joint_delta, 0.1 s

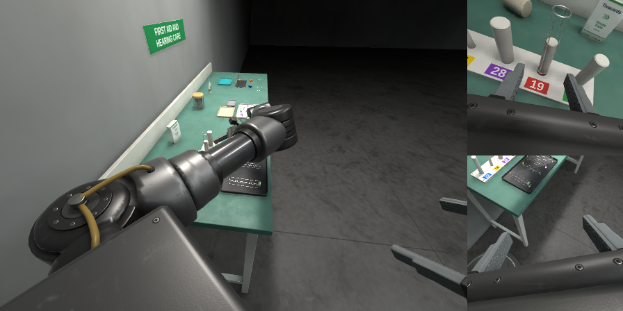R joints 110 39 -76 142 -56 -7 -62, 414 -41 287, 34 72 -61, 94 -21 28, 110. L joints 90 -2 115 60 38 70 146, 497 580 63, -65 58 -49, 66 75 0, 62. Torso joints 688. Camera 109 62 544, 53 56 -64, 72 -69 0

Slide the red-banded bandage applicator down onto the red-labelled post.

R500499500500500500501500 L545494519477500564494500
